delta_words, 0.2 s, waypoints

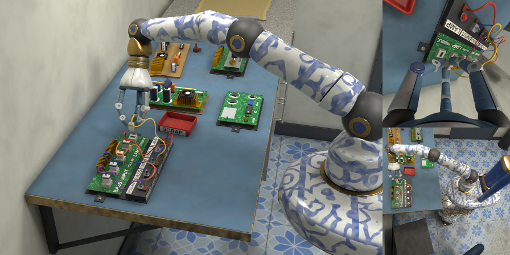R -159 759 1143, -9 85 -53, -21 -53 -82, 12, tips 0 -12 147, 14 7 147, -14 6 147. Base. Camera 830, 0 56 83, 100 -1 0

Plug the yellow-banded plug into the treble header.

R down 10 tipaway 0 open 5t500500500i467496481m532496482 B501499500
